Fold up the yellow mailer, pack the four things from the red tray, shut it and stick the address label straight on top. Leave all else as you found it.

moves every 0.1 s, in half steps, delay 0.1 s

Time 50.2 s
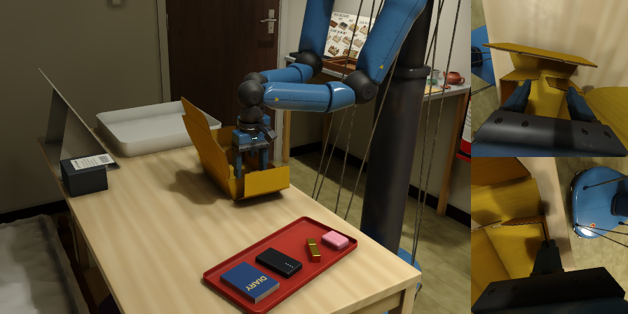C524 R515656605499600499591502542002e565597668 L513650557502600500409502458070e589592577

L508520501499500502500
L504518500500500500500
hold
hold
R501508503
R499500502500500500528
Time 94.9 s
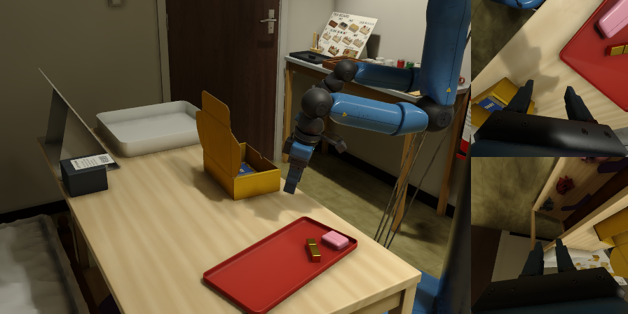C524 R557640647442578521466500406026e670598641 L539645526480598508465501406063e627598541

L548502423498538501500
L549502420497538499500
L549504420497536499500
L549514420499532498500
L549530420499528498500
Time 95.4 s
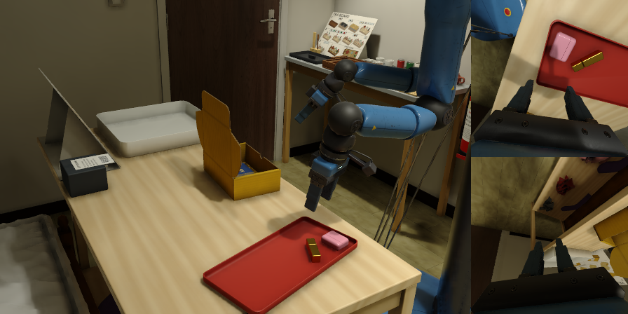C524 R557640647442578521466500406026e670598641 L553645505484598514434500425063e627598543

L540536436497518499500
L523532464497508499500
L508522486
hold
hold
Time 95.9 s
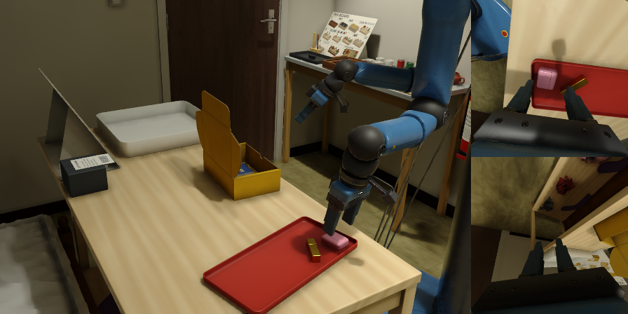C524 R557640647442578521466500406026e670598641 L561653491486598516424500435063e624599541

hold
L502500499
L502516499
L501544504
L500556506
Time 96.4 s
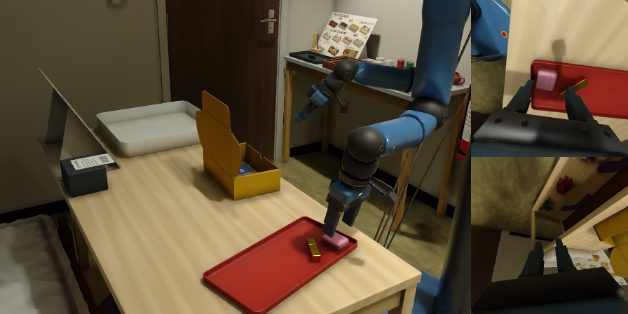C524 R557640647442578521466500406026e670598642 L561655491486598516424500435063e624599541

L500550504
L500534500
L502516499
hold
hold
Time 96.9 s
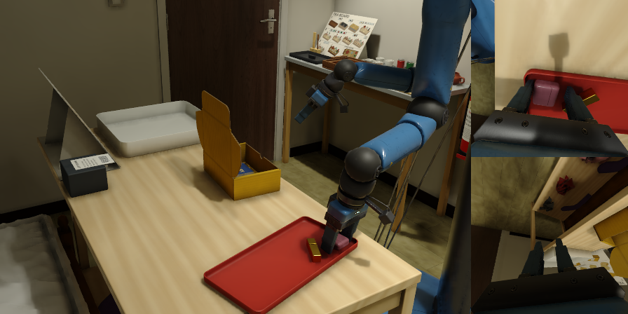C524 R556640647442579521466500406026e670598641 L561666492486598516424500435063e624599541

L501498502500502500460
L501500502500502500460
L500500500500500500460
L500500500
hold
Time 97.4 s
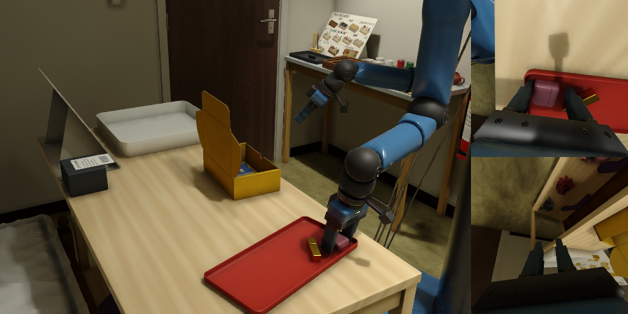C524 R556640647442578521466500406026e670598641 L562666492487598516424500435056e624599541

L500500500500500500460
L500500500500500500490
L500500500500500500490
L500500500500500500490
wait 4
L500466500
L499434503
L491418516500494500500
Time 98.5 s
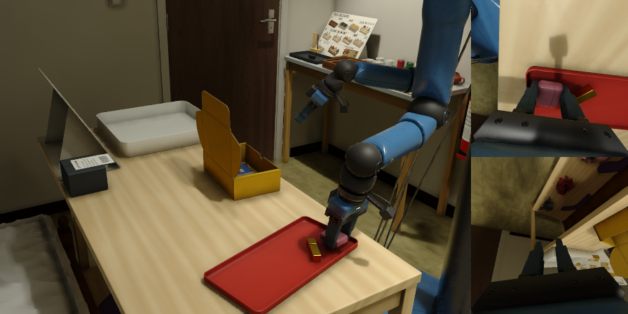C524 R556640647442579521466500406026e670598641 L561661492486598515424500435044e624599541

L480420533502488499500
L466448557502478499500
L453478581500470500500
L446492592501468502500
L445494593501466502500
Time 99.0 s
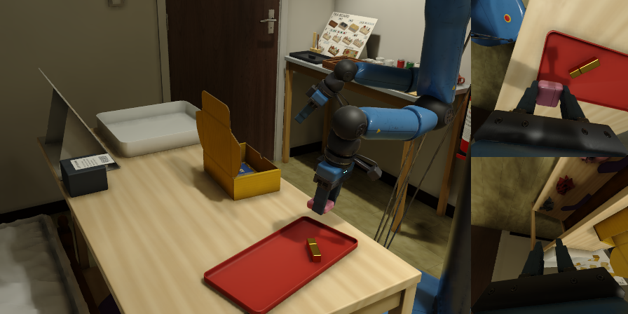C524 R557640647442578521466500406026e670598642 L553647507484598512437500422044e628598543

L446494592503466501500
L446494592503466501500
L445494593503466501500
L445496593501466502500
L445494593501466502500
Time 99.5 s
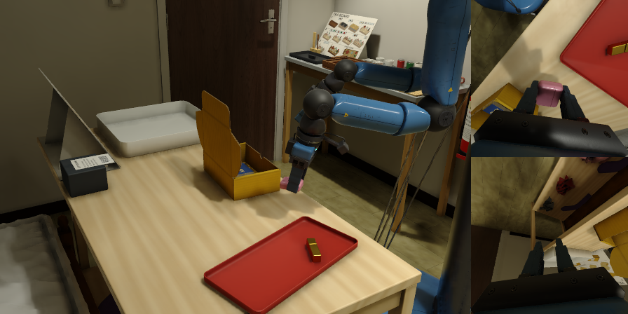C524 R557640647442578521466500406026e670598642 L538645532481598507465500406044e629598541

L445494595503466501500
L445494595503466501500
L445494593503468501500
L445494593502468499500
L445494593500466500500
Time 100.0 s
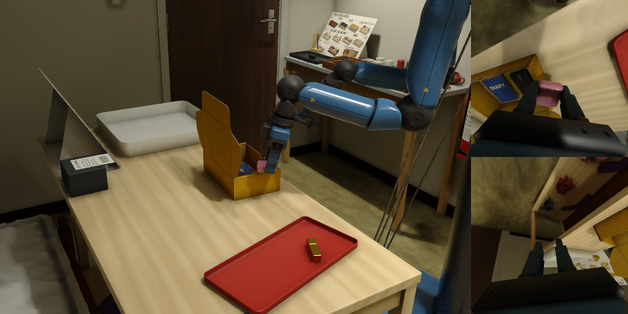C524 R557640647442578521466500406026e670598642 L523644557479598501496500400044e615598541

L446494592501466502500
L446492592501468502500
L446492592502468499500
L448496590502468499500
L453516581501470502500
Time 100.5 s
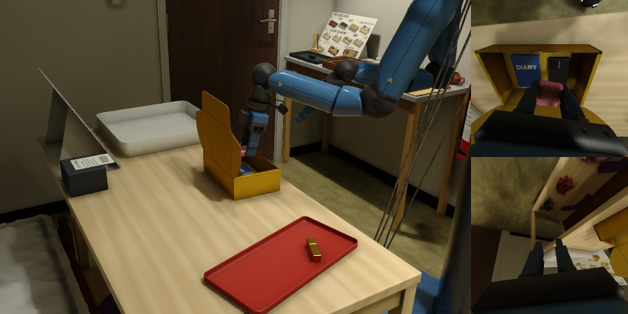C524 R557640647442578521466500406026e670598642 L509643583481598494528500404044e595593552

L461542568501476502500
L478570540503486501500
L493586511
L500570500
L501540497500500500500
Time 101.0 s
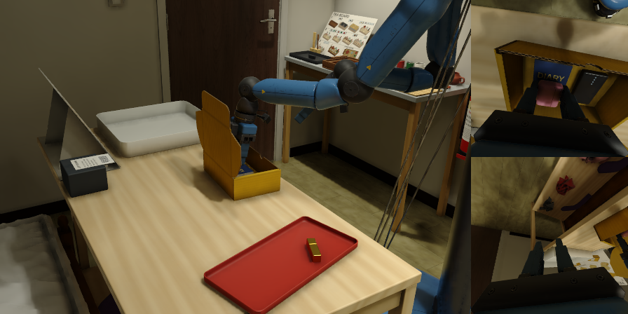C524 R556640647442579521466500406026e670598642 L502659595481598491542500409044e582586562

L501518497
hold
L500500500
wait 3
L502500499
hold
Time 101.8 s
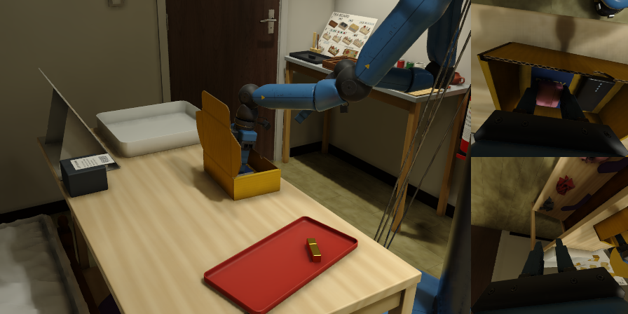C524 R556640647442578521466500406026e670598641 L502662595481598491542500409044e580585562

hold
L502500499500500500513
hold
hold
hold
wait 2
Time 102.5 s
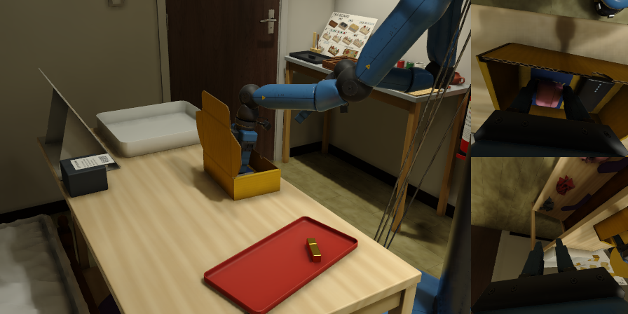C524 R556640647442578521466500406026e670598641 L502663594481598491542500409057e581585562

L500474500
L500432500
L506412487500496500487
L514416467500490500500
L524442442500482500500
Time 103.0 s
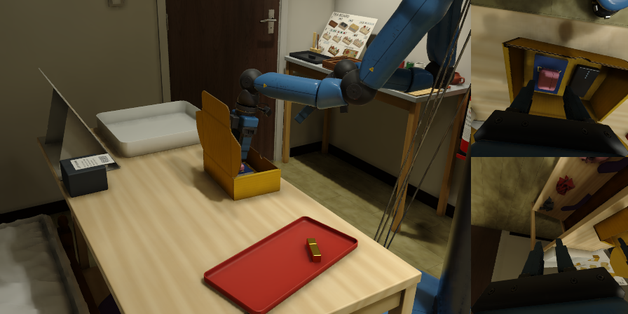C524 R556640647442579521466500406026e670598642 L503648593481598491544500410057e584587561

L532474418500474500500
L538498405499468498500
L539504403497468499500
L541504402498468501500
L541504402500468500500
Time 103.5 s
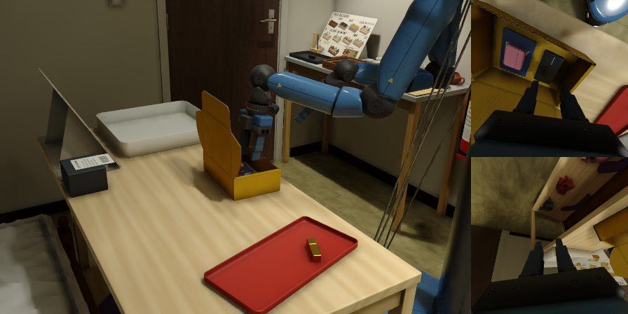C524 R556640647442579521466500406026e670598641 L512643570484598487565500424044e594593550

L539502405499468498500
L538502405497468499500
L539502405498468501500
L539502405500470500500
L539502405500470500500
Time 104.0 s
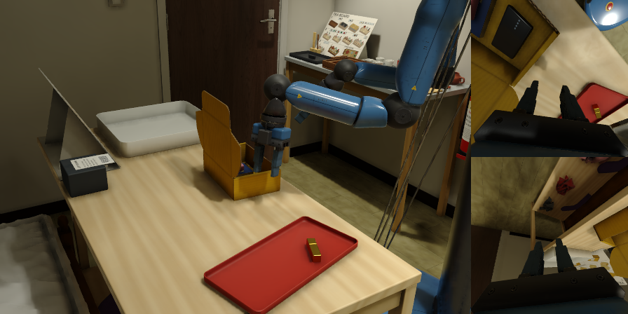C524 R556640647442579521466500406026e670598641 L523644543489598483585501447044e607597542

L538504405497468499500
L539504405497468499500
L539502405500468500500
L539502405500468500500
L538502405497470499500
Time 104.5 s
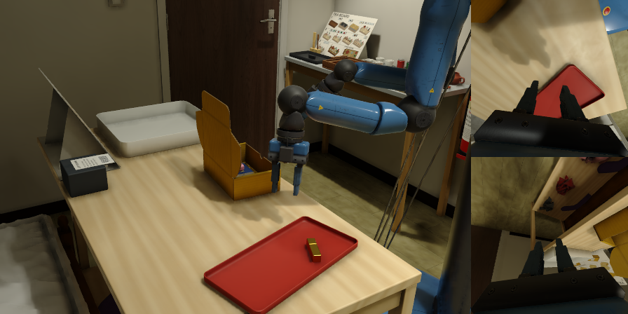C524 R556640647442578521466500406026e670598641 L534645517494598481597501475044e615598539

L538502405497470499500
L538502405498468501500
L536514408500474500500
L534532413499482498500
L527538435497490499500
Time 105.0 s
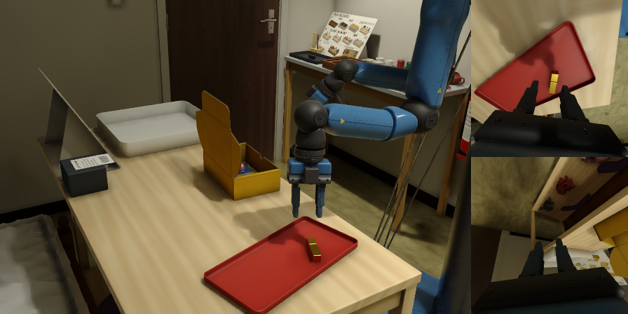C524 R557640647442578521466500406026e670598641 L544648491500598480600500502044e616598537

L513530465498496501500
L503518490
L499506498
L500500500
hold
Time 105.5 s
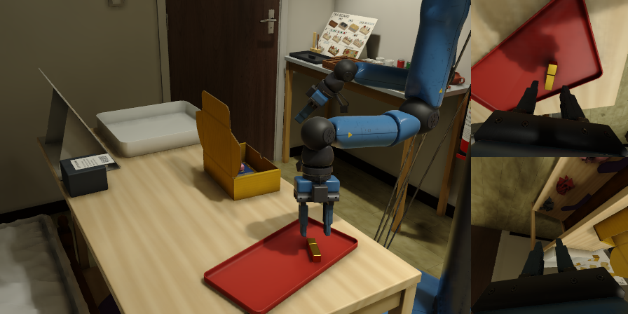C524 R557640647442579521466500406026e670598641 L547653484501598480600500505044e616598536

hold
L500530500500498500500
L501558502
L501558502500498500500
L500544500
L500524500
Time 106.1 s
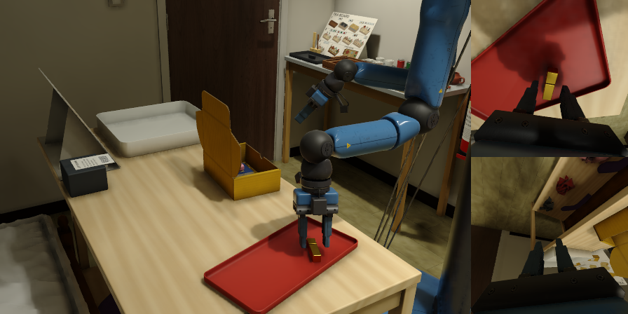C524 R557640647442578521466500406026e670598641 L547663485501598480600500506044e616598536

hold
hold
L500498500500500500460
L500500500500500500460
L498500501500500500460
L500500500500500500460
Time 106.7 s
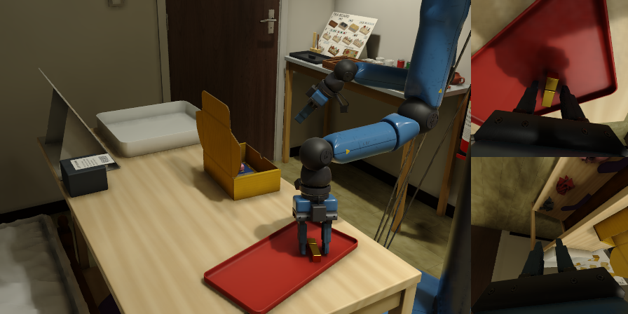C524 R557640647442578521466500406026e670598641 L547666485501598479600500507040e615598535

L500498500
hold
hold
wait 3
L500466500
L499432503
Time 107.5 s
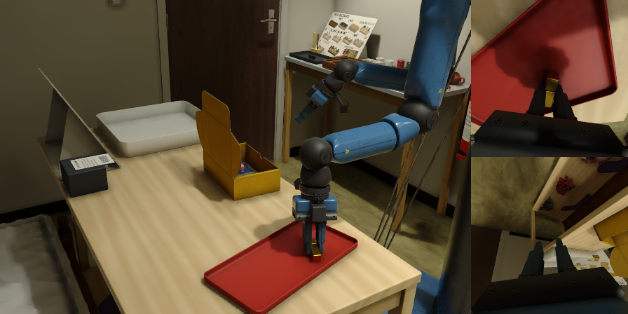C524 R556640647442578521466500406026e670598641 L547666485501598479600500507019e615598536

L494418519500506500500
L485422540499516498500
L473448565499526498500
L464478588502534499500
L461492597502538499500
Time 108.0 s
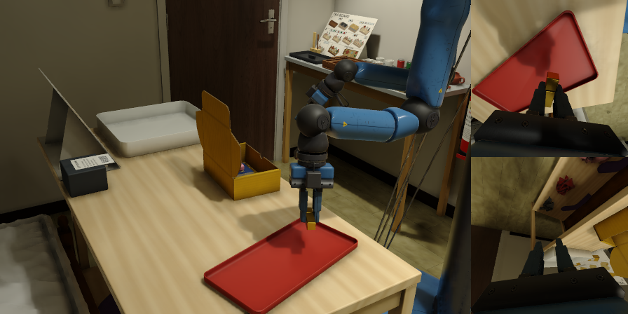C524 R557640647442578521466500406026e670598641 L543647493499598479600500495019e617598537

L459494598500538500500
L459494598500538500500
L457494597503538501500
L457494597503538501500
L459494598502538499500
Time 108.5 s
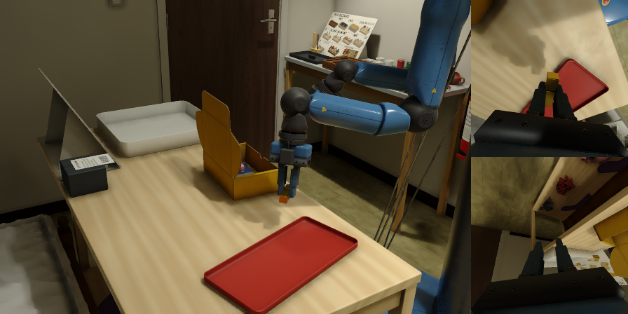C524 R557640647442578521466500406026e670598642 L532645519492598480592500461019e616598539

L459494598502538499500
L457494599502538499500
L459494598500540500500
L459494598500538500500
L459494598502538499500
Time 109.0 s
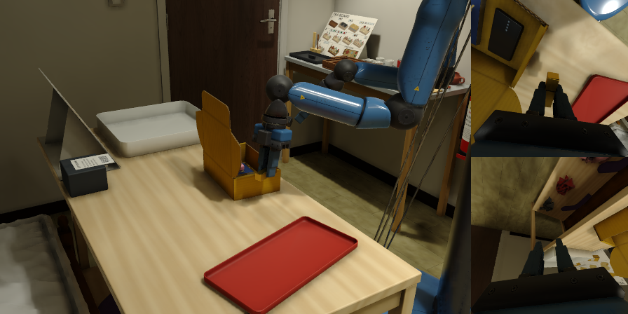C524 R556640647442578521466500406026e670598642 L521644546486598484572499431019e607597542

L459496596503538501500
L461510591501536502500
L466532581500532500500
L479566548502520499500
L494588517
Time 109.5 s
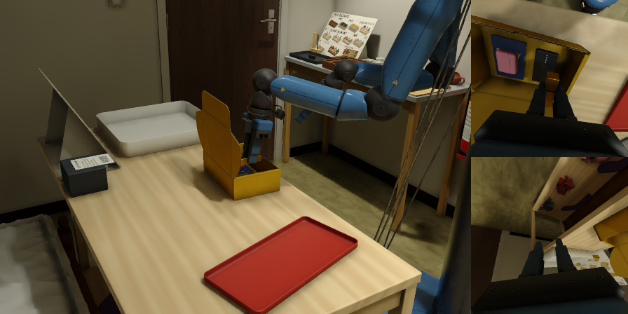C524 R557640647442578521466500406026e670598642 L510646571482598490545499411019e596594549

L501574502
L501544497
L501520497
hold
hold
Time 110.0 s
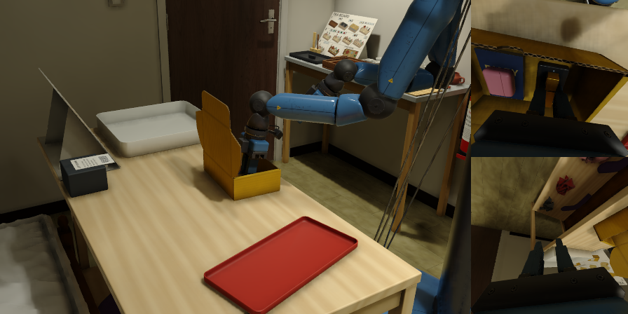C524 R556640647442578521466500406026e670598641 L509662573481598491542500409019e594593550

L500500500500500500513
hold
hold
hold
L500492500
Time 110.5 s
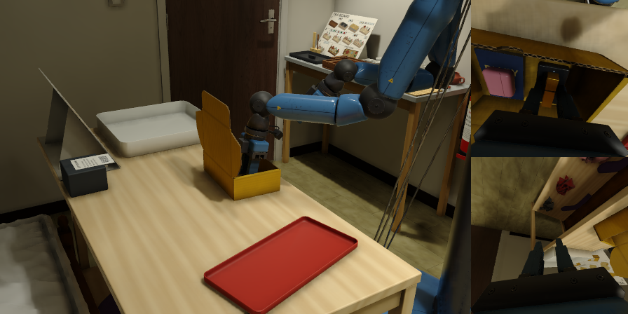C524 R557640647442578521466500406026e670598641 L509662573481598491542500409032e594593550

L500454500
L503416501501502502504
L515410512500512504500
L527426522498524507500
L534452530499532509500
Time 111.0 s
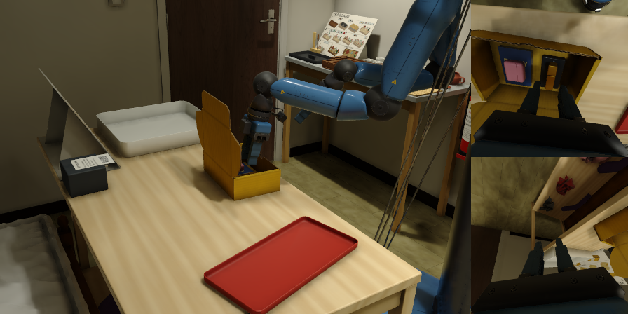C524 R556640647442579521466500406026e670598642 L511646575478597493536501407036e597594549

L540474532499534509500
L538486533499534509500
L538490533499536509500
L538492533500536511500
L538490533500536511500
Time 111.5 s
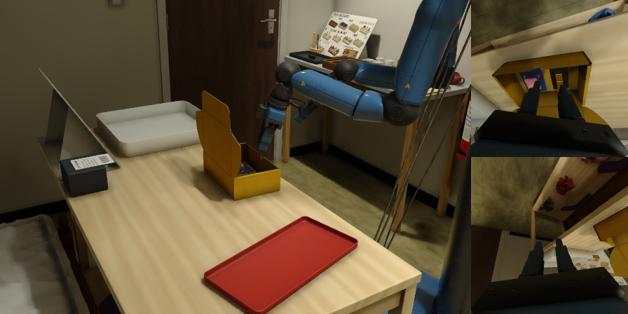C524 R556640647442579521466500406026e670598642 L521640584468595501504502400036e608597547

L538490533500534511500
L538490533500534511500
L538490533499534509500
L534492530501532508500
L521496518502520506500
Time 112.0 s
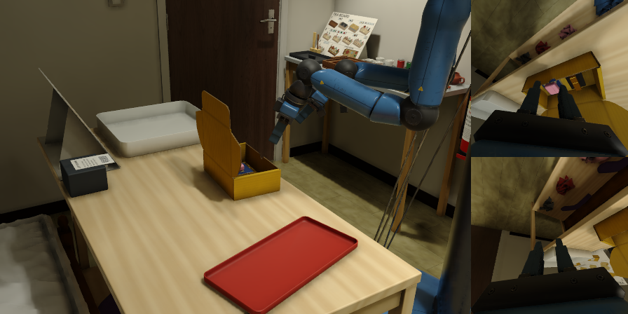C524 R557640647442578521466500406026e670598642 L532637593461591512471500404036e618598542

L508498505501508502500
hold
L498500501
hold
B501497506
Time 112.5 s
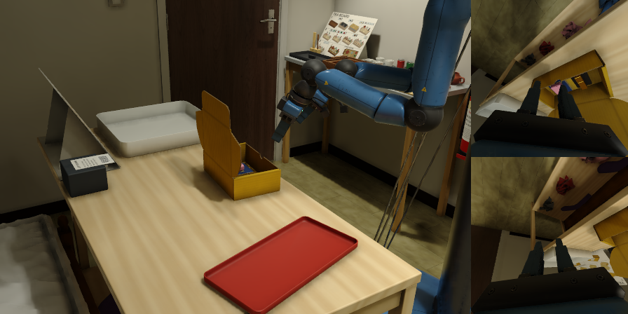C524 R556640647442579521466500406026e670598641 L533637595460591515465500406036e621599541

B504491516
B507484527
B510479537
B512474548
B515469556
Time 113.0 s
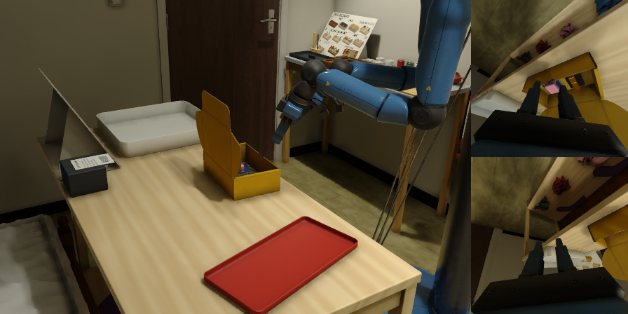C524 R550640645440578515476500403026e665598649 L532636591459591511475500403036e624599544

B517465564
B519462570
B520460574
B521459576
B521458577
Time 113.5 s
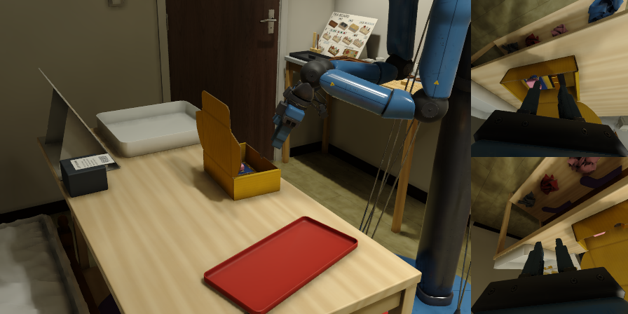C524 R534640637438578499501500400026e645598670 L531636580458591500500500400036e631599558

B520459576
B520460574
B519463570
B517466564
B514470556
